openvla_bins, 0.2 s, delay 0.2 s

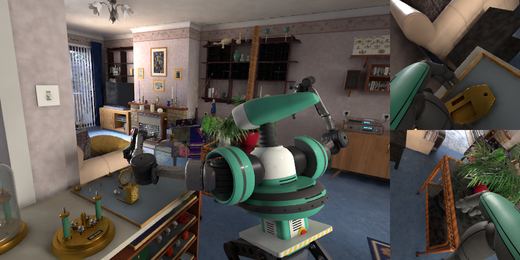R 527 -85 1253, -3 97 23, -47 -21 86, 96, tips 15 -12 123, 21 106 124, 4 106 125, -13 107 122, -28 104 102. L -347 190 1227, -3 97 23, 67 19 -72, 66, tips 15 -6 124, 24 -88 125, 6 -87 126, -10 -41 66, -21 -39 59. Base. Camera 1332, 4 -97 -22

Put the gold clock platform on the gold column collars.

128 128 128 128 128 128 255 128 128 128 128 128 128 128 128 128 128 128 128 128 128 128 128 138 131 128 128 128 177 128 128 128 128 128 128 128 128 128 128 128 128 128 128 128 128 128 128
